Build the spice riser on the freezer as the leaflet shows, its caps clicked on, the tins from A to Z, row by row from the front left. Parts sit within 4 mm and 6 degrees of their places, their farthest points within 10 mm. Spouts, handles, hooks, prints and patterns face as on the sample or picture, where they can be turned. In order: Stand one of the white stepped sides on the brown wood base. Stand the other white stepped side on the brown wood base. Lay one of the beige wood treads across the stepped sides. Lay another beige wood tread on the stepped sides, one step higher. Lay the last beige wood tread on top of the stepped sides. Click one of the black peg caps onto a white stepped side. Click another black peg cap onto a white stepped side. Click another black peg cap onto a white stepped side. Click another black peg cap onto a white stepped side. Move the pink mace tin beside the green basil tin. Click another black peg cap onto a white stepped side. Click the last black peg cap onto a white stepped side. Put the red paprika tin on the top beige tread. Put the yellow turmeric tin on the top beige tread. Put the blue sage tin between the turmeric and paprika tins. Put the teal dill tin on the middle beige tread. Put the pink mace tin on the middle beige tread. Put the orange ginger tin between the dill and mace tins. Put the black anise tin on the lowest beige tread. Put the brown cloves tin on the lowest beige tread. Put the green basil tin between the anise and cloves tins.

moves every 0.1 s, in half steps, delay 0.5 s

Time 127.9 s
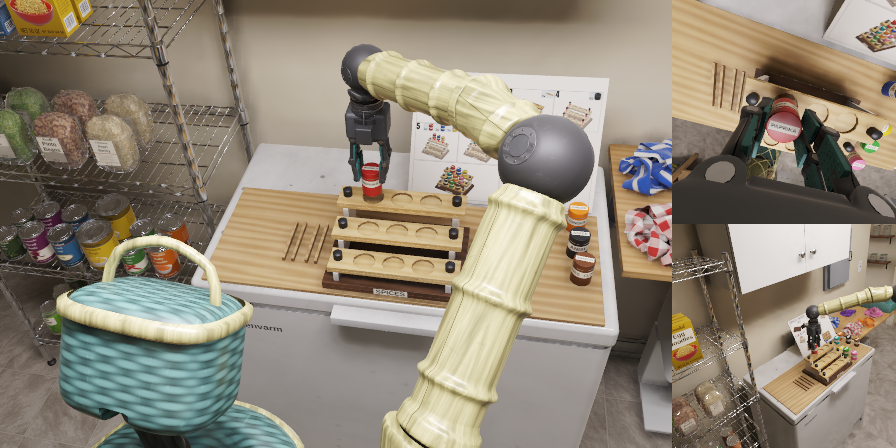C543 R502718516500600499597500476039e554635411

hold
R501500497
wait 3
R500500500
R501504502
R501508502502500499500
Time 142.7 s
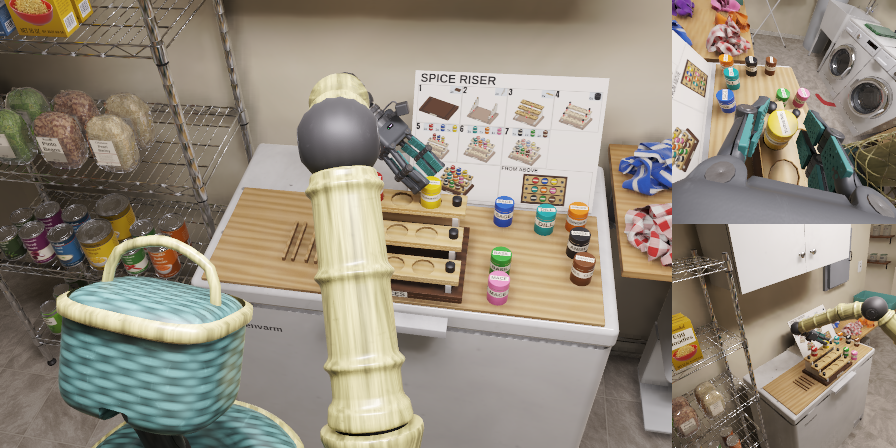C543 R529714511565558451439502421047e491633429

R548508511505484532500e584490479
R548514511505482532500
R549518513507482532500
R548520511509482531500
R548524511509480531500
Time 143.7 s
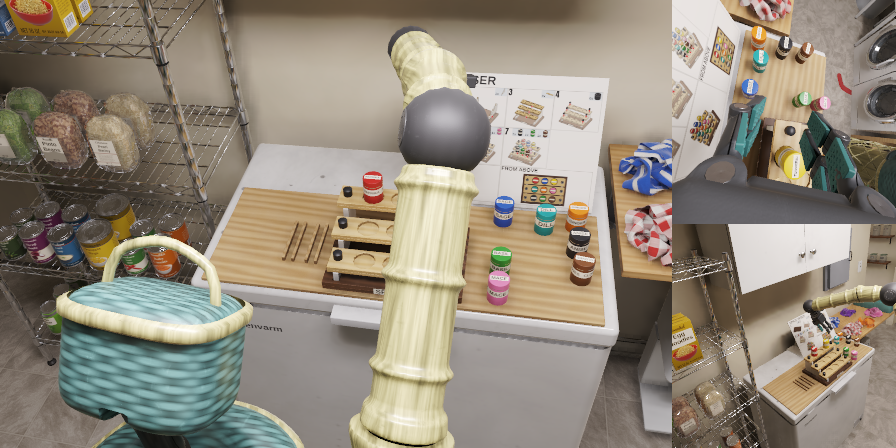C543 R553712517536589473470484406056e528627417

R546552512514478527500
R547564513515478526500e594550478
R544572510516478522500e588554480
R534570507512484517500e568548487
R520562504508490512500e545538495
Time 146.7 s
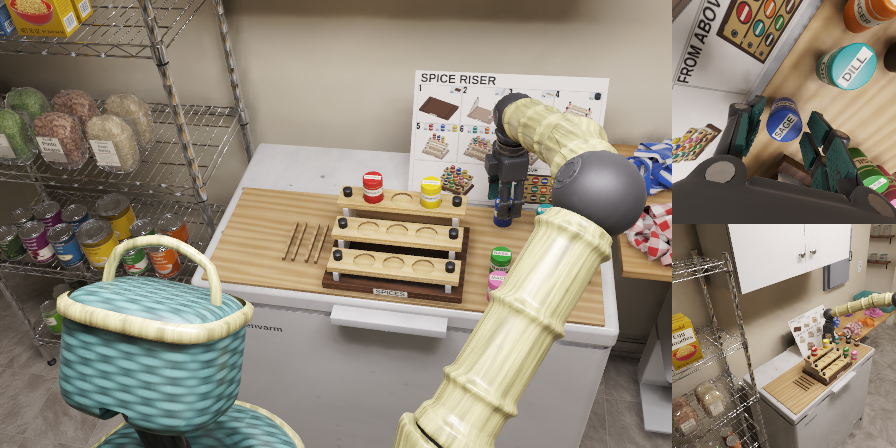C543 R575752522500600501510501401056e573650410

R500484500e503500497
R498466501e501494491
R497438499e495482487
R495418498e490472482
R486406496e485466482
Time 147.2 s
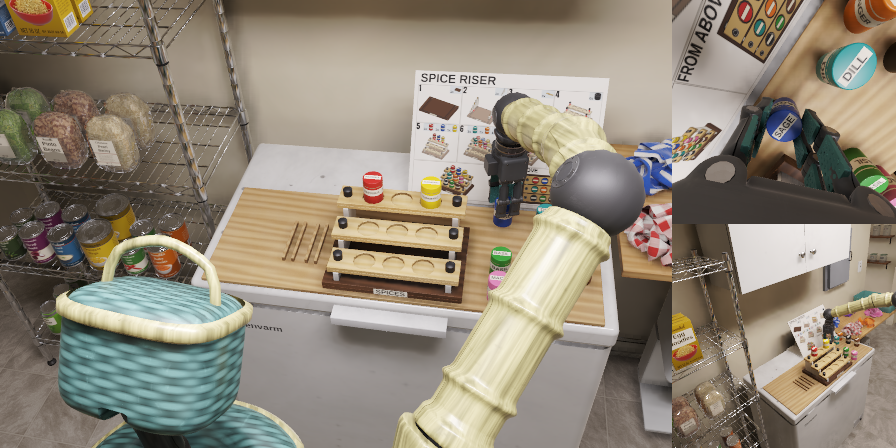C543 R575752522500600501511501401039e573650410

R475402496e481464481
R462406494e477462483
R452410491e473462484
R442414491e469460485
R433420489e468462486
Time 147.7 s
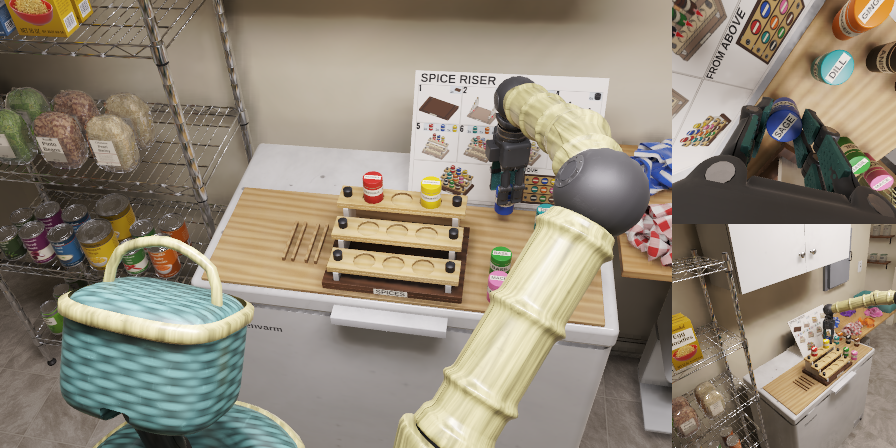C543 R574735522500600501511501401039e571644406

R428428487e466462486
R421436485e464464487
R414442485e464466489
R413450486
R407464483
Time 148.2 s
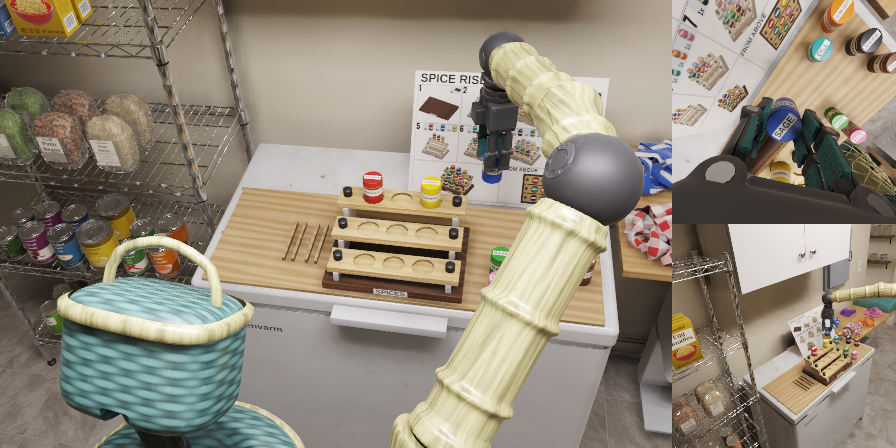C543 R561711520500600501511501401039e564633401

R403478483e460472495
R404502485e466482501
R413530486e472488505
R437560490e483498512
R461578492e493508517
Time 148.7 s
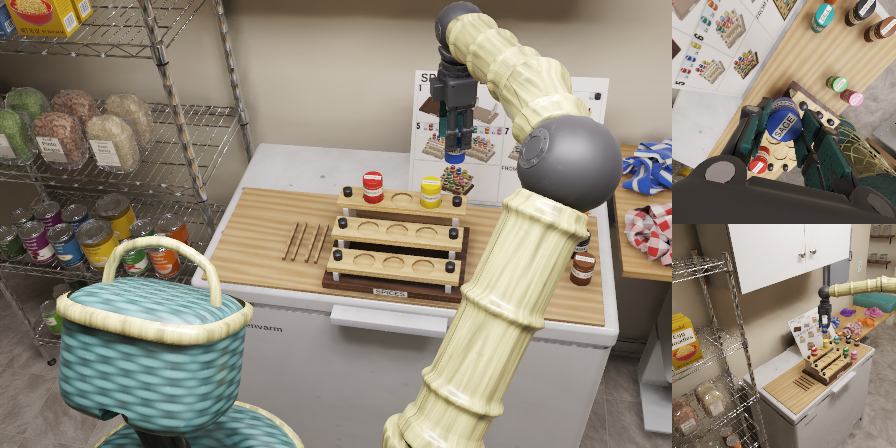C543 R541698516500600501511501401039e553624397

R484578497e502514518
R496566499e506514517
R499544498
R499524498
R500508500500500500500
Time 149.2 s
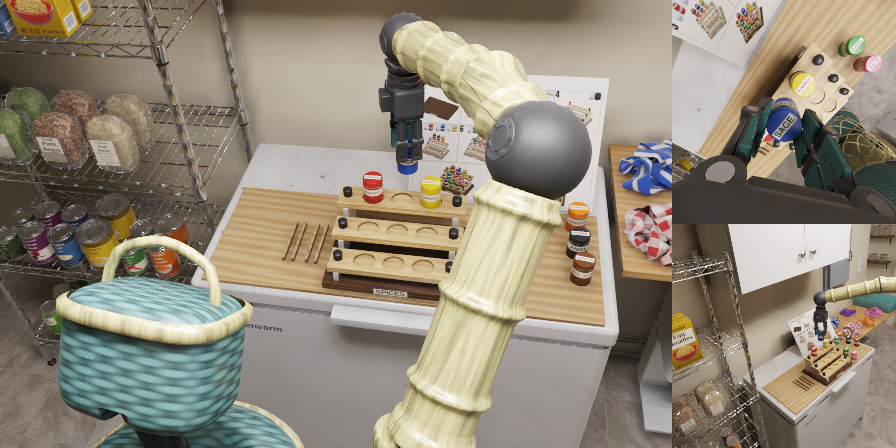C543 R519705513500600501511501401039e547621399

hold
hold
hold
hold
R498502501
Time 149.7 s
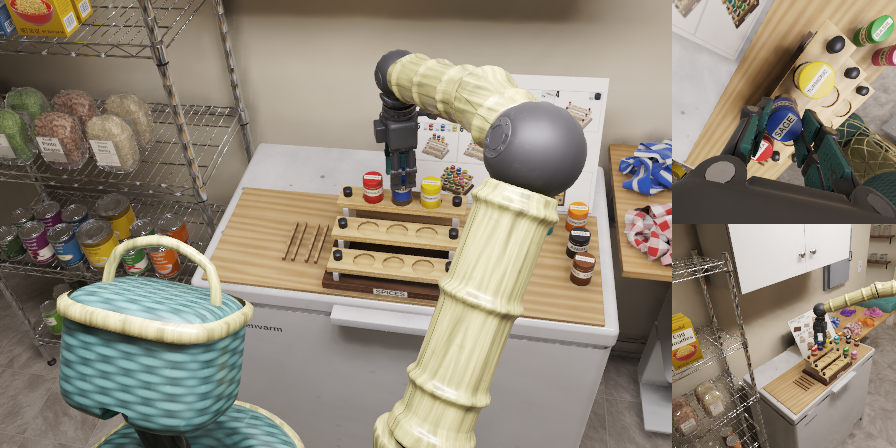C543 R518718513500600501511501401039e547624402

R500508500
R500510500
R499510498
R499508498
R500508500
R498510501
R498510501
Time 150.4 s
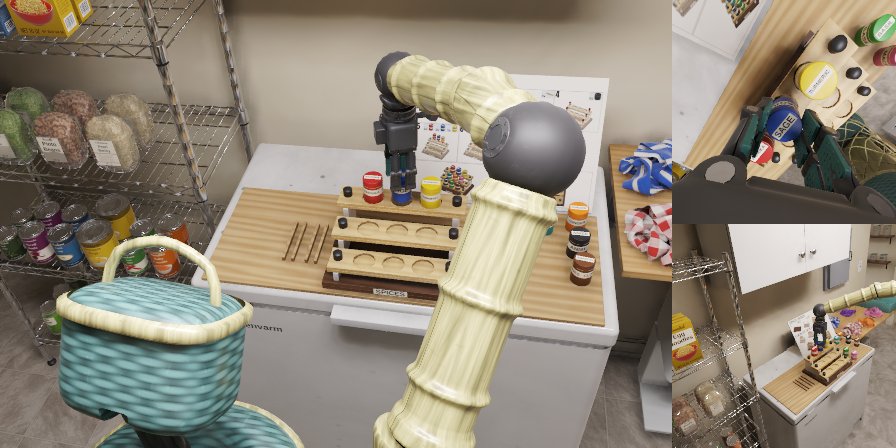C543 R518720513500600500511500401039e547624402

hold
R500498500
hold
hold
hold
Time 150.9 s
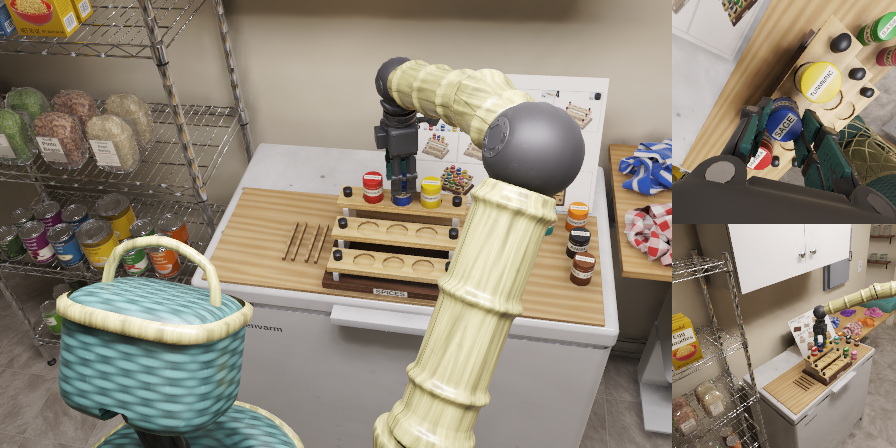C543 R518722513500600500511500401039e547624403

hold
hold
R499500498500500500510
R499500498500500500507
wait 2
R498496501
R498480501
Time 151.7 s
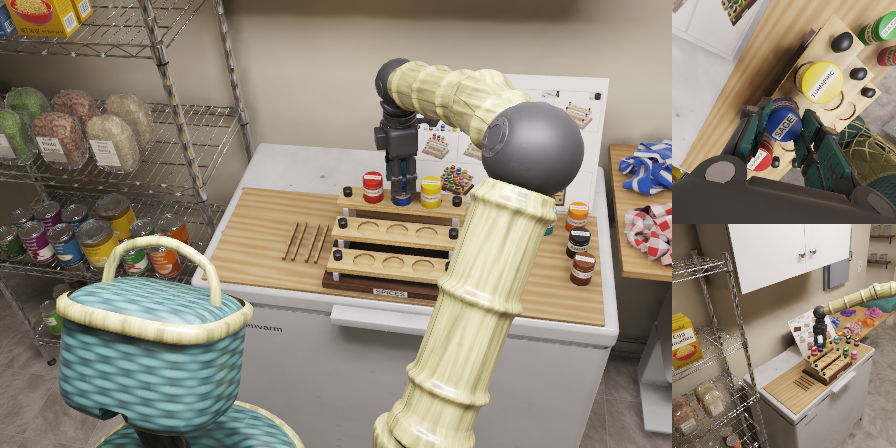C543 R518722513500600500511500401041e547624403

R500460500
R506432500500496500500
R519418500500490500505e511492477
R542432500500480500500e533504480
R566462501498470501500
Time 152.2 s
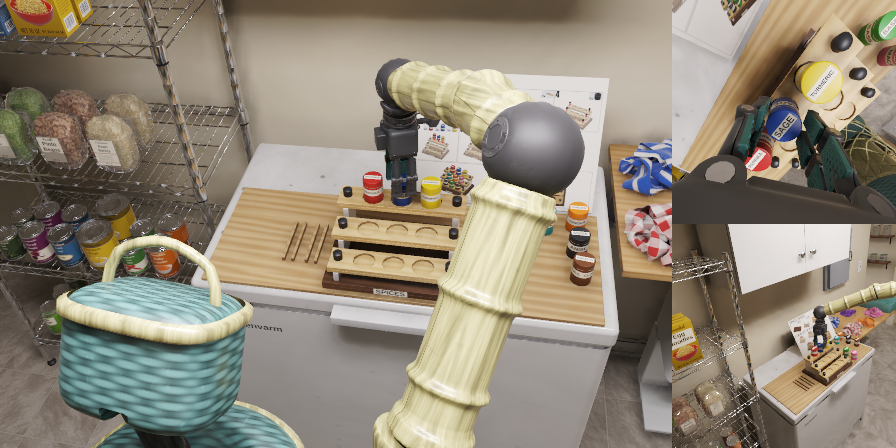C543 R518722513500600500511500401047e547624403

R578490500498464501500
R580508500500462500500
R578520500500462500500e559536494
R581526502499462498500e558540497
R581534502499462498500e556540496
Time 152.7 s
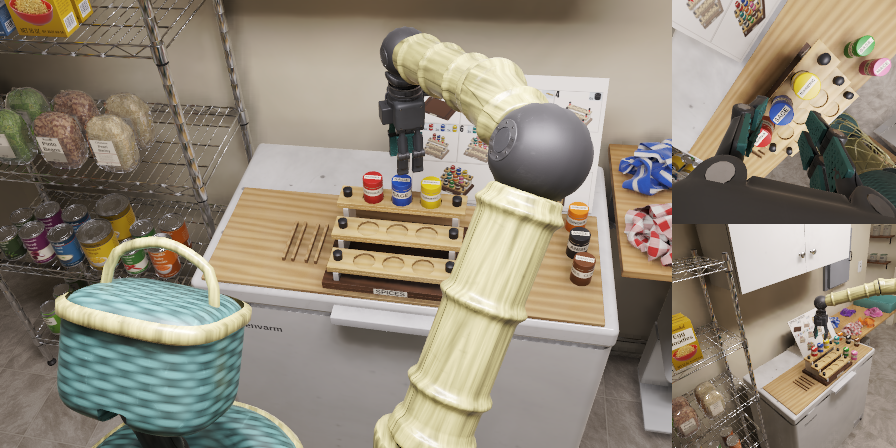C543 R524705513500600500522501402052e552623398

R578538500500462500500
R578540500500462500500
R578544500500462500500
R579548502502462499500e549546496
R581550502502462499500e549550496
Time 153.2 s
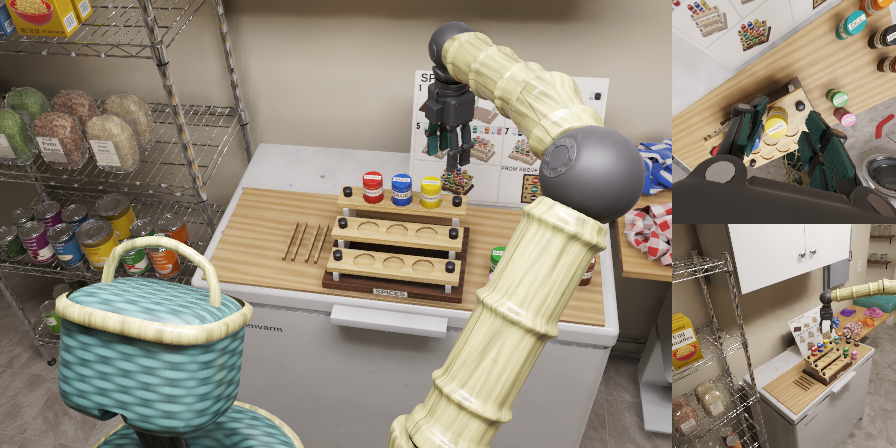C543 R546709513500600499555500416052e568633396

R580552500499462498500e542548500
R578554500499462498500e540548499
R578558500500462500500
R577558501502462499500
R566554501502468499500
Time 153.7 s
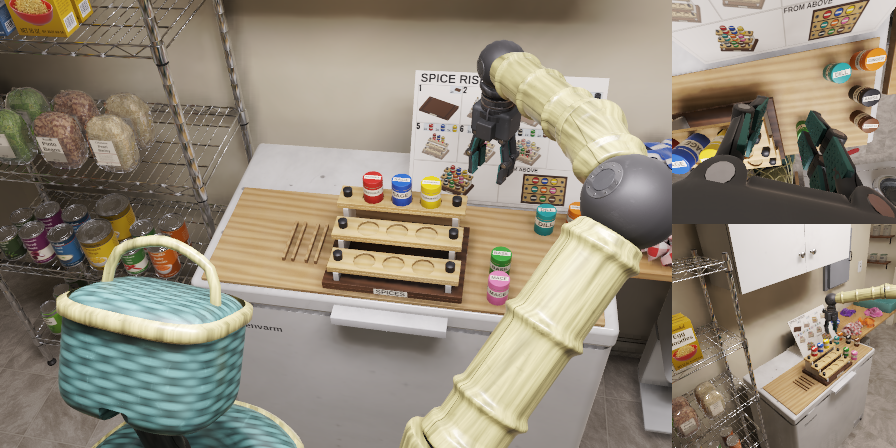C543 R568721513499600500581500441052e581645395

R551546499499474498500
R530530500499484498500
R515520499501492497500
R506508498
R500500500500500500500
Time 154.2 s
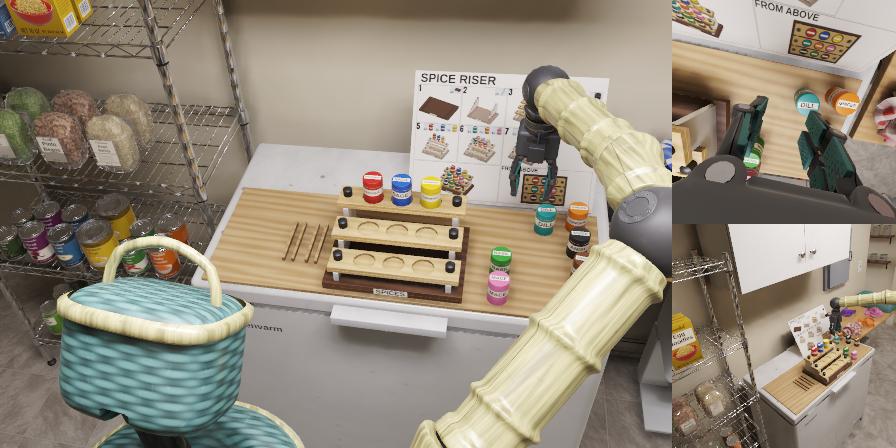C543 R591738513499600499597500475052e591658395

R498498501
hold
R499502498e506506498
R498512501e506510500
R498526501502498499500
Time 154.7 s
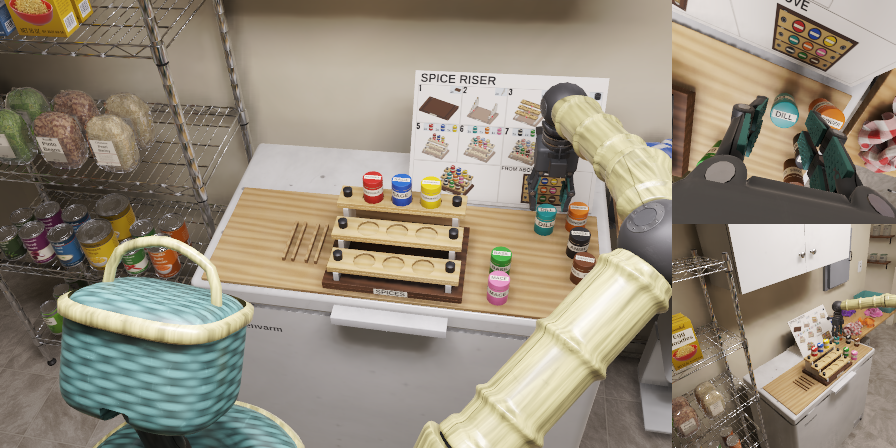C543 R596744513500600499599499483052e592661396

R498536501
R497534499
R498524501
R498512501
hold
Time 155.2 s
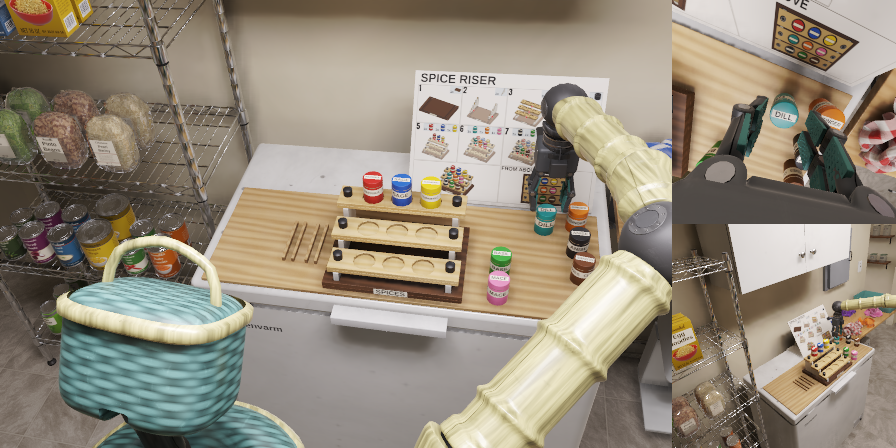C543 R596746513500600499599500484052e593662396

hold
R500498500500500500484
hold
hold
hold
